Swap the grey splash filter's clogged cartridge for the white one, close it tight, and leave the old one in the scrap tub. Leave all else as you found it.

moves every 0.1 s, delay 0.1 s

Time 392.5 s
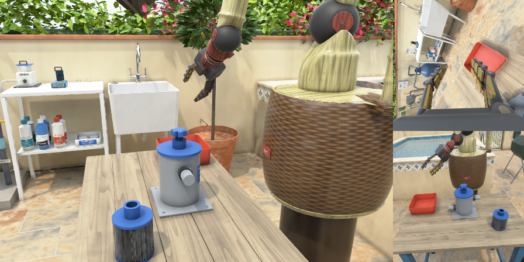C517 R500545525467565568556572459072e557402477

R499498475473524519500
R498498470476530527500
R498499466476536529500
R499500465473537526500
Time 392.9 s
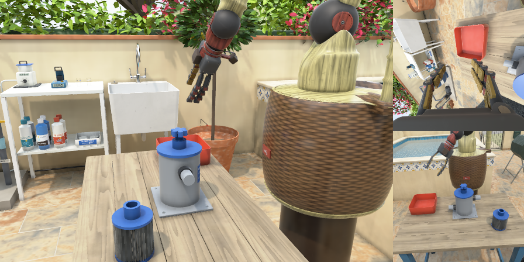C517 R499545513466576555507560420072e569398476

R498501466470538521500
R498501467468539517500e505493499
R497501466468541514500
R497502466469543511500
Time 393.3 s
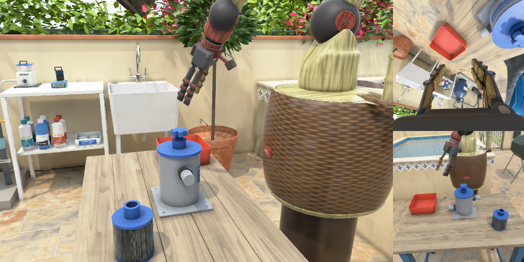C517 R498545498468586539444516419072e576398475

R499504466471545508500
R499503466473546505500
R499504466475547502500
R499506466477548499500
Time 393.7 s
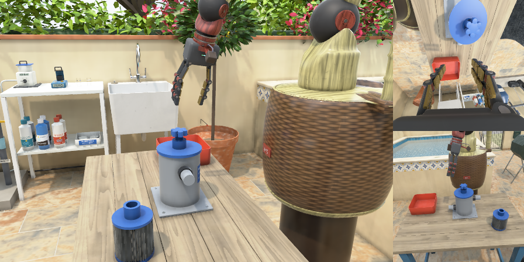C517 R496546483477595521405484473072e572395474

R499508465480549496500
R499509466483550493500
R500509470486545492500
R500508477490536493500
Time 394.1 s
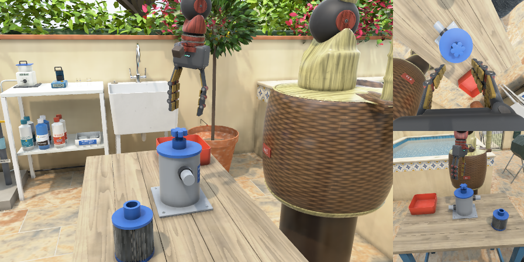C517 R495550468493600506412491547072e562395472

R501505486494523495500
R501501495497510497500
R502499500
hold
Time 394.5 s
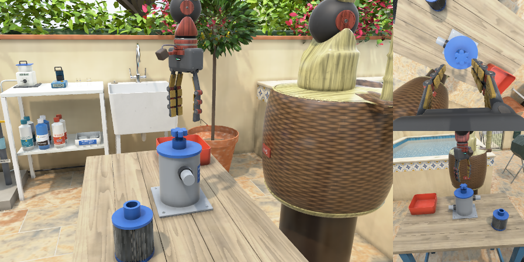C517 R495552463500600500429500570072e556398471

hold
hold
hold
R501498502
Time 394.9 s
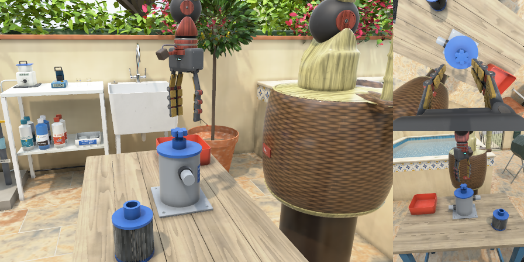C517 R495552463500600500429500570072e555398471

hold
hold
hold
R500500500
R494506499
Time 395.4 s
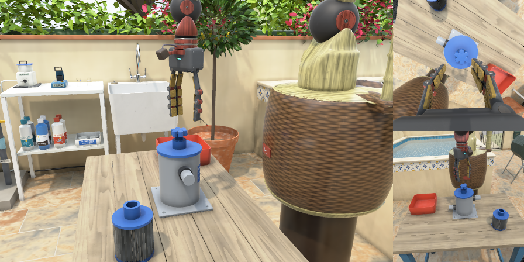C517 R495552463500600500429500570072e556398471

R489514498500499500500
R489524498
R492530499
R497526500
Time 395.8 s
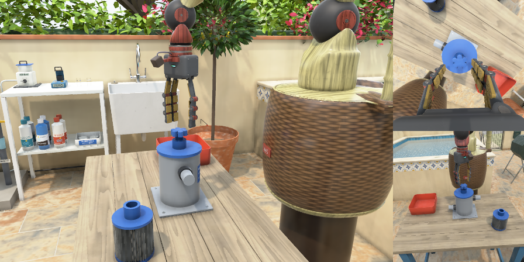C517 R491558462501600500428500569072e548402470

R500518501
R502508501
R502501501500499501500
R501498501
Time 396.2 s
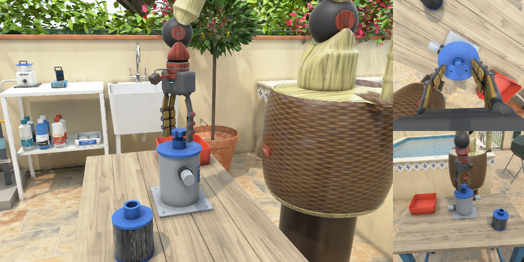C517 R490568462501600500428501569072e542407469

R501499501500500501462
hold
hold
hold
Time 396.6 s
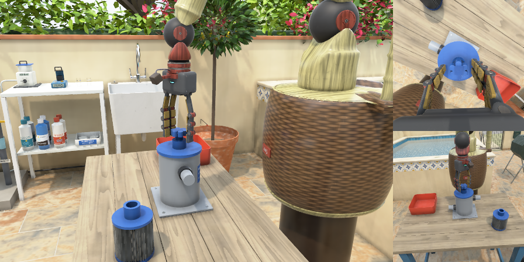C517 R490568462500600500428499569072e542407469

hold
hold
hold
hold
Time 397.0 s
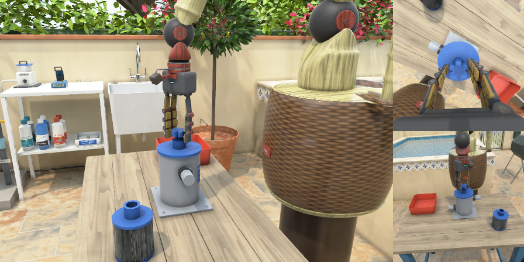C517 R490568462500600500428499569053e542407469

hold
hold
hold
hold
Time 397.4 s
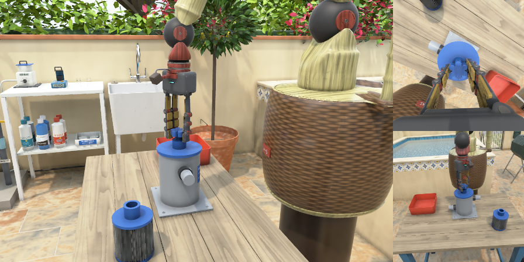C517 R490568462499600500428499569044e542407469

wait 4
R502498501
hold
hold
R502498501499493500500
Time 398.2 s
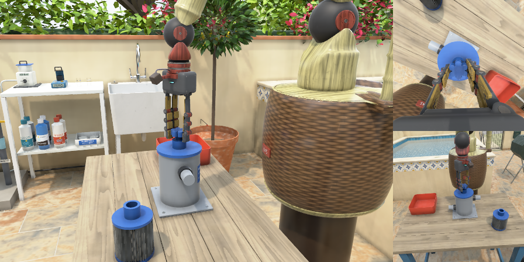C517 R490568462499600500428499569044e542407469

R502498501500485499500
R502498501500474499500
R502498501500465499500
R502498501500455499500
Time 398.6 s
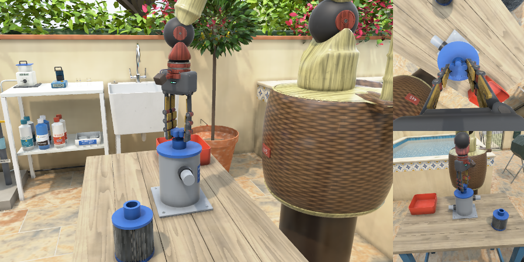C517 R490567462499600500412499547044e542407469

R502498501500448499500
R502498501500445500500
R502498501501444500500
R502498501501444500500
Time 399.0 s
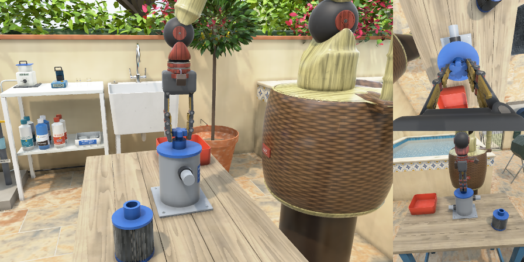C517 R490567462500600499404499473044e542407469

R502498501501444500500
R502498501501445500500
R502498501501445500500
R503498501501444500500
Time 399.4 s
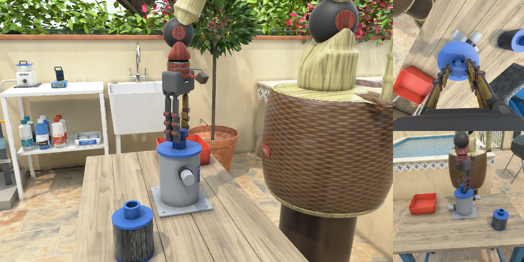C517 R490567462500600499454499411044e542407469

R503498501501444500500
R503498501501445501500
R503498501501445501500
R503498501501444501500
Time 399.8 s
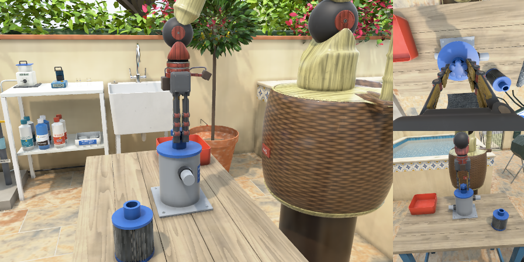C517 R490567462500600499534499406044e542407469

R503498501501444501500
R502498501501445501500
R502498501501445501500
R502498501501444501500
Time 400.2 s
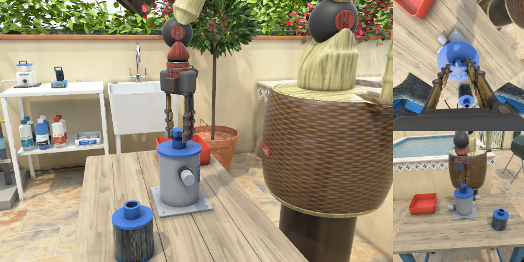C517 R490567462501600499592499461044e542407469

R502498501501444502500
R502498501501444502500
R502498501500444502500
R502498501500445501500
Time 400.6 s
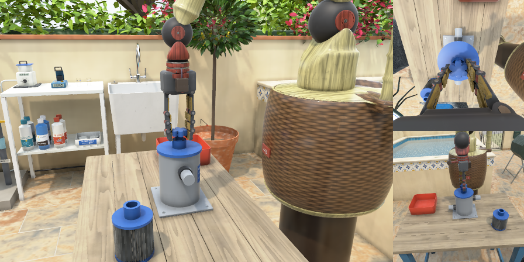C517 R490567462501600500591499542044e542407469

R502498501500445501500
R502498501499444501500
R502498501499448501514
R502498501499467501500
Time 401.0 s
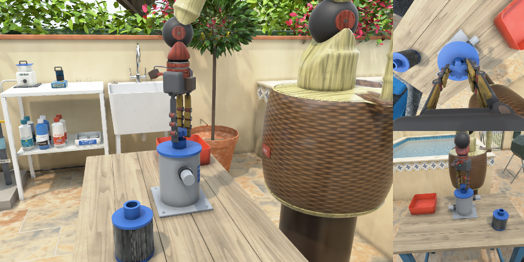C517 R490567462501600501531499595044e542407469

hold
hold
hold
hold
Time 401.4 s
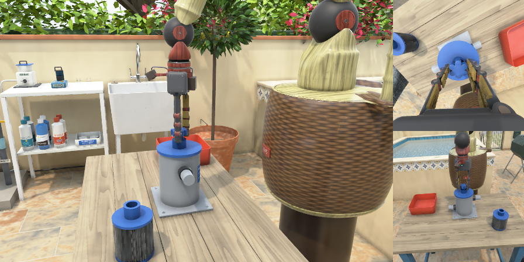C517 R490567462500600500512500599051e542407469

R500499501500500500500
hold
hold
hold
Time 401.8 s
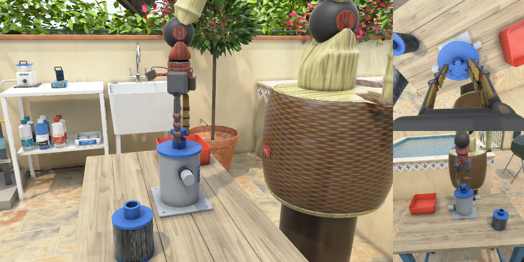C517 R490567462500600500512500599058e542407469

hold
R501498501500522500500
R501498501500545500500
R500499501499554500500
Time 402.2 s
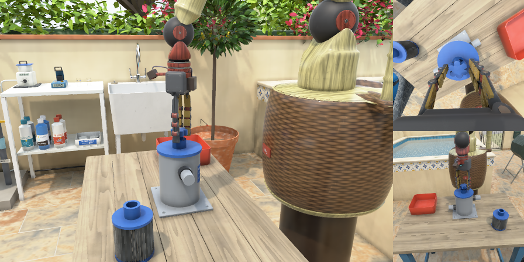C517 R490567462500600500534500594058e542407469

R500499501499554501500
R501499501500553500500
R501498501500553500500
R501498501500554500500
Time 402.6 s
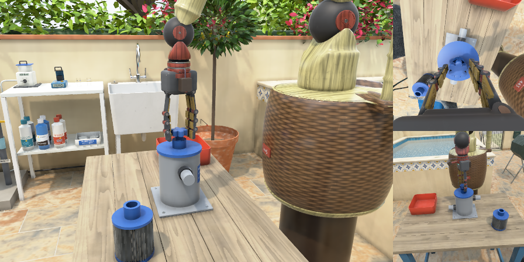C517 R490567462500600500591500541058e542407469

R501498501500554500500
R501499501499554500500
R501499501499554500500
R501498501500554500500
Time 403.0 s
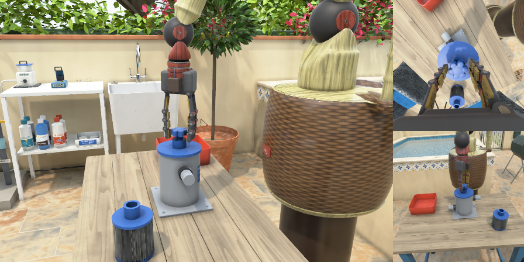C517 R490567462500600500593500462058e542407469

R501498501500553500500
R501499501500553500500
R501499501499554500500
R501498501499554500500
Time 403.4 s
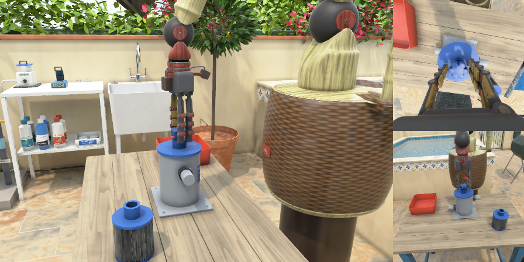C517 R490567462500600500537500407058e542407469

R501498501500554500500
R501498501500554500500
R501499501499554500500
R501499501499554500500
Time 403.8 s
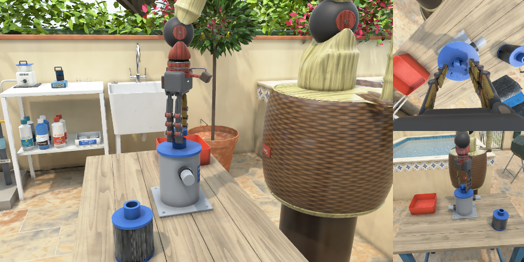C517 R490567462500600500458500409058e542407469

R501499501500554500500
R501498501500553500500
R501498501499553500500
R501498501499554500500
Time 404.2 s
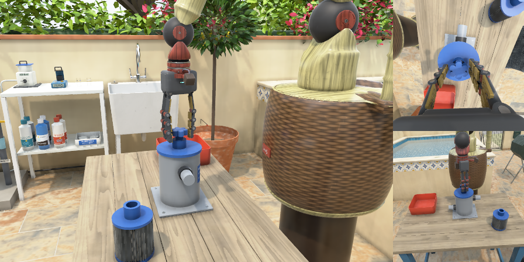C517 R490567462500600500406500467058e542407469

R501499501500554500500
R501499501500554500500
R501499501500550500500
R501498501500531500500
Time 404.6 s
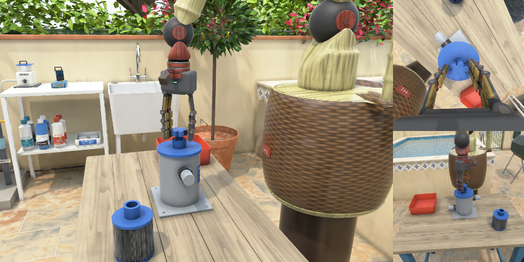C517 R490567462500600500411500545058e542407469

R501498501500511500500
hold
R501499501500500501476
hold
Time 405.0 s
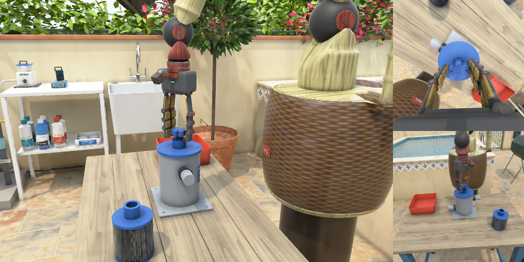C517 R490567462500600500420500561058e542407469

hold
hold
hold
hold
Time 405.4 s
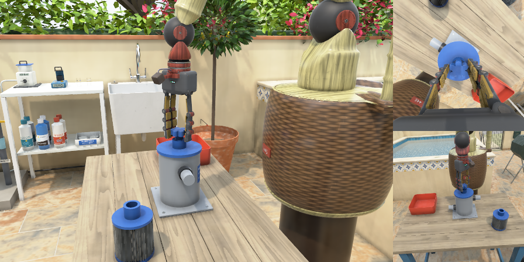C517 R490567462500600500420500561049e542407469

hold
hold
hold
hold
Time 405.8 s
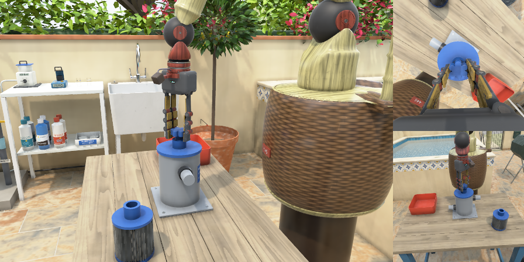C517 R490567462500600500420499561044e542407469

R502498501500496500500
R502498501500477500500
R502498501500457500500
R502498501500448500500
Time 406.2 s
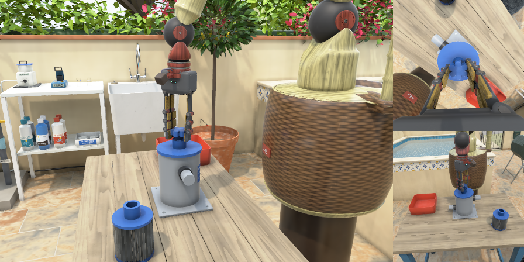C517 R490567462499600500409500541044e542407469

R502498501500446500500
R502498501501446500500
R502498501501446500500
R502498501501446500500
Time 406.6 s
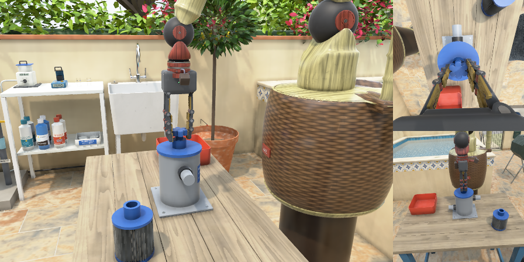C517 R490567462500600499407499463044e542407469

R502498501501446500500
R502498501501446500500
R502498501501446500500
R502498501501445500500
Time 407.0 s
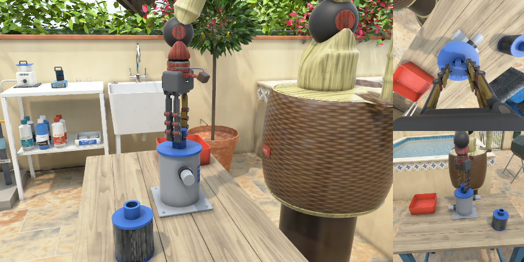C517 R490567462500600499462499408044e542407469

R502498501501445501500
R502498501501446501500
R502498501501446501500
R502498501501446501500
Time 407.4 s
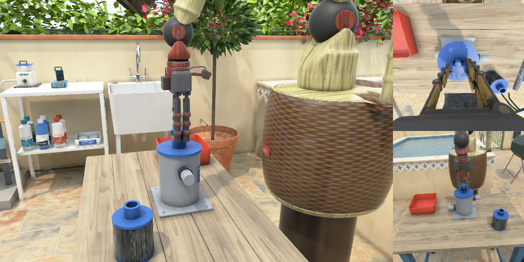C517 R490567462500600499540499408044e542407469

R502498501501446501500
R502498501501446501500
R502498501501445501500
R502498501501445501500
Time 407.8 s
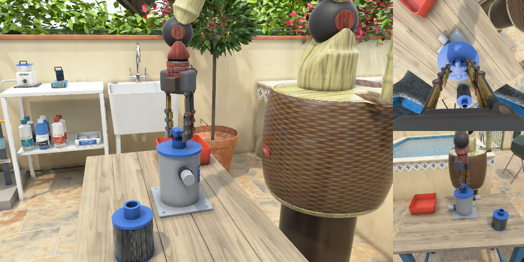C517 R490567462501600499594499465044e542407469

R502498501501446501500
R502498501500446502500
R502498501500446502500
R502498501500445502500
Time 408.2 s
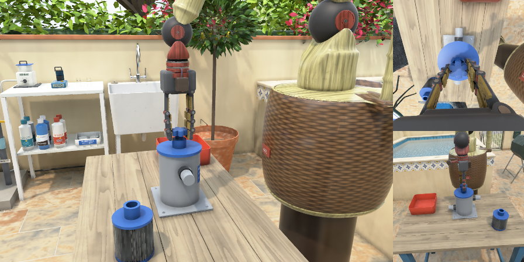C517 R490567462501600500590499544044e542407469

R502498501500445502500
R502498501500446501500
R502498501500450501514
R502498501499468501500
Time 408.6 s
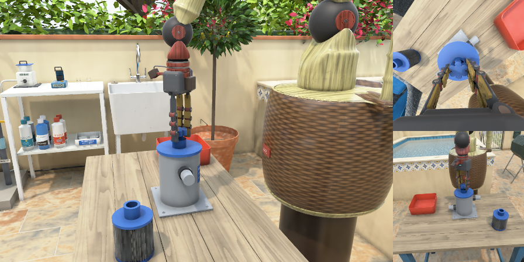C517 R490567462501600500531499595044e542407469

R502498501499488501500
hold
hold
R500499501500500500500
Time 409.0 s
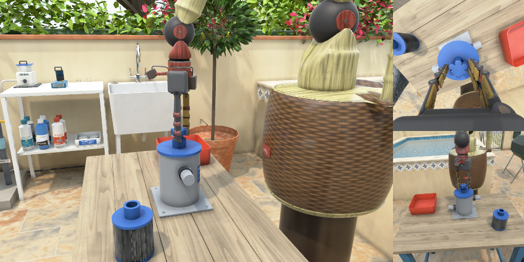C517 R490567462500600500512500599058e542406469

hold
hold
hold
hold
R501498501500523500500
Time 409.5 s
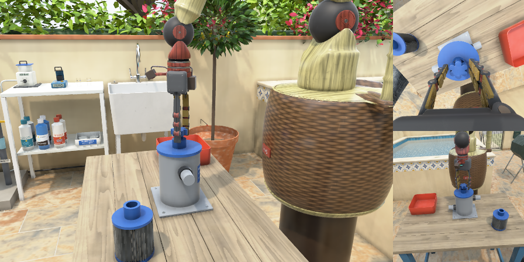C517 R490567462500600500512500599058e542407469

R501499501500545500500
R500499501500553500500
R501499501499554500500
R501498501499554500500
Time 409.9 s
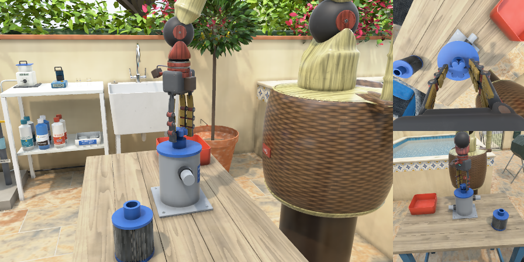C517 R490567462500600500560500580058e542407469

R501498501500554500500
R501498501500553500500
R501499501500553500500
R501499501500554500500
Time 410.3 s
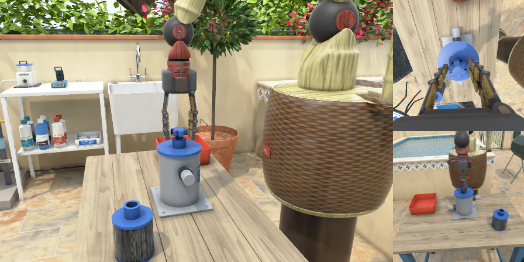C517 R490567462500600500599500512058e542406469

R500499501500554500500
R501498501500554500500
R501498501500554500500
R501498501499554500500
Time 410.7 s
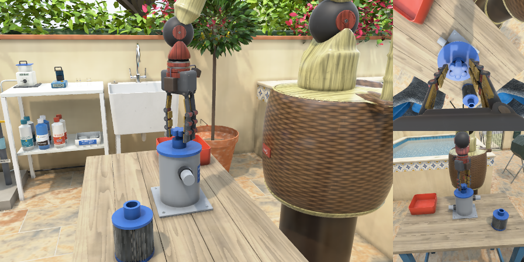C517 R490567462500600500577500436058e542407469

R501499501499553500500
R501499501500553500500
R501498501500554500500
R501498501500554500500
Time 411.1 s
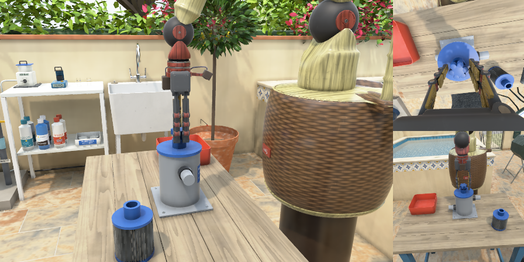C517 R490567462500600500508500400058e542407469

R501498501500554500500
R501499501499554500500
R501499501499554501500
R501499501500554500500
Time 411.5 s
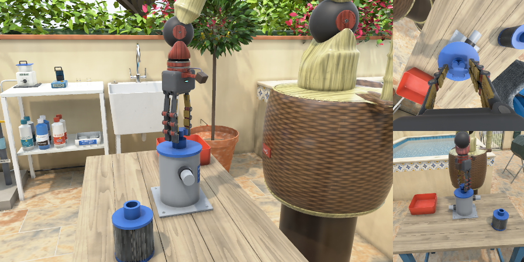C517 R490567462500600500433500426058e542407469

R501498501500553500500
R501498501500553500500
R501498501499554500500
R501498501499554500500
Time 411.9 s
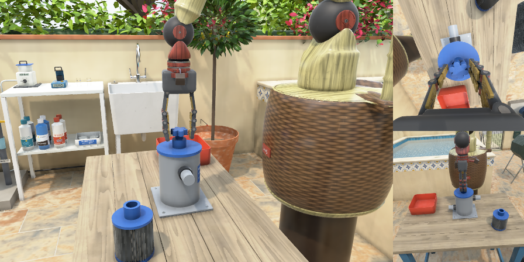C517 R490567462500600500400500496058e542406469

R501499501500550500500
R501499501500531500500
R501499501500511500500
R501498501
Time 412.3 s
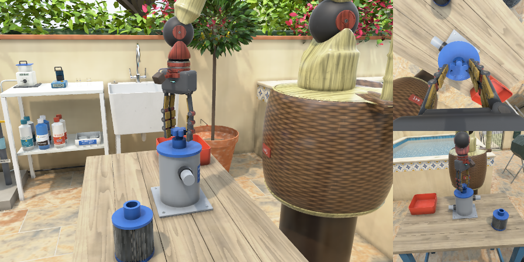C517 R490567462500600500419500559058e542407469

R501498501500500501476
hold
hold
hold
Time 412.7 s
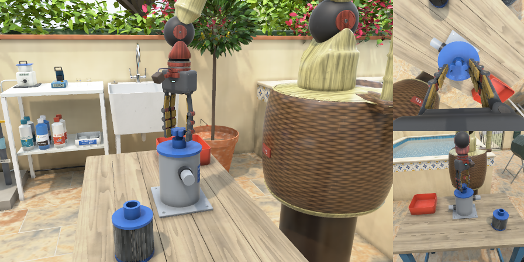C517 R490567462500600500420500561058e542406469

hold
hold
hold
hold
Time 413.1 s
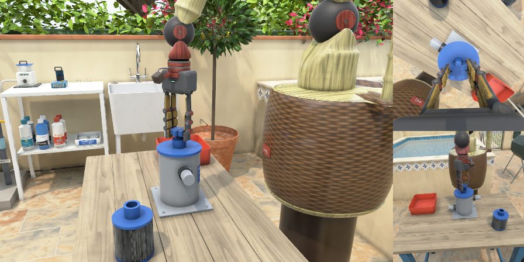C517 R490567462499600500420500560045e542406469

hold
hold
R502499500500496500500
R502499500500477500500
